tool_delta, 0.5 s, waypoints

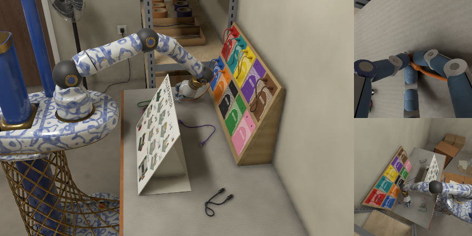R 3 949 1548, -47 75 47, 53 67 -52, 8, tips 0 -14 146, 13 2 147, -9 2 147. Base. Camera 963, 0 57 82, 100 1 0

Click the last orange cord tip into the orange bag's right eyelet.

R501484484500500500492t500500500i487500495m516503494 B500499500
